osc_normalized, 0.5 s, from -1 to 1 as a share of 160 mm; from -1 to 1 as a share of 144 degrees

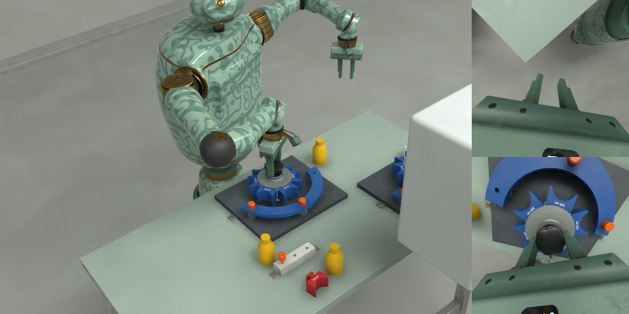R 314 -147 99, -1 0 -100, 9 -100 0, 49. L 336 405 150, 0 -1 -100, -97 -24 0, 30. Base. Camera 1030 -1440 1244, -44 67 -59, 86 50 -8

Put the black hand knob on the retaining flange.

[-0.004, 0.003, -0.002, 0.001, 0.002, -0.266, 0.28, 0.000, 0.000, 0.000, 0.000, 0.000, 0.000, 0.45, 0.000, 0.000, 0.000]
